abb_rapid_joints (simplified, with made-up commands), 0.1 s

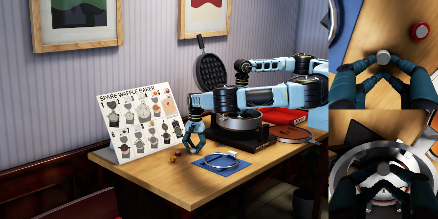R joints 92 17 -92 77 -88 89 30, 520 -38 133, -1 0 -100, -87 -49 0, 18, tips 18 -17 130, 19 18 130, -19 6 130, -19 -5 130. L joints 82 43 -98 76 -93 76 62, 549 260 16, 0 0 -100, 89 46 0, 19, tips 18 17 131, 19 -18 130, -19 -6 130, -19 6 130. Torso joints 662. Base. Camera -495 1502 664, 68 -68 -28, -71 -71 1
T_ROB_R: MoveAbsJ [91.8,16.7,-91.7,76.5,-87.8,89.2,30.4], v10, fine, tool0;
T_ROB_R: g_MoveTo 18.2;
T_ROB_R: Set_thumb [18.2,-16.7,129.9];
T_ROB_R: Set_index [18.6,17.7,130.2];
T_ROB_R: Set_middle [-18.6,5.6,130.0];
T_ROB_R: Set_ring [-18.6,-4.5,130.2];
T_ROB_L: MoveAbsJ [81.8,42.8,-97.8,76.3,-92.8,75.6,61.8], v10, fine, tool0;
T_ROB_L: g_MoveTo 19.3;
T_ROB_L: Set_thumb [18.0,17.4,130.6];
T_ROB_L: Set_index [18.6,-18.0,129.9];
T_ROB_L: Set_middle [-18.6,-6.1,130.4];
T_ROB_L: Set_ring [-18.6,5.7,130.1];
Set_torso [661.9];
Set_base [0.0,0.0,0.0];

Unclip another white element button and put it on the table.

T_ROB_R: MoveAbsJ [92.9,17.0,-91.1,77.0,-87.4,90.2,29.9], v50, fine, tool0;
T_ROB_R: g_MoveTo 3.5;
T_ROB_R: Set_thumb [18.2,-6.7,126.5];
T_ROB_R: Set_index [18.6,1.2,123.7];
T_ROB_R: Set_middle [-18.6,-10.9,121.0];
T_ROB_R: Set_ring [-18.6,11.0,121.2];
T_ROB_L: MoveAbsJ [81.7,42.9,-97.8,76.3,-92.8,75.5,61.7], v10, fine, tool0;
T_ROB_L: g_MoveTo 4.7;
T_ROB_L: Set_thumb [18.0,16.5,130.1];
T_ROB_L: Set_index [19.1,-16.0,128.9];
T_ROB_L: Set_middle [-18.6,-4.1,128.9];
T_ROB_L: Set_ring [-18.6,3.2,129.2];
Set_base [0.0,0.1,0.0];
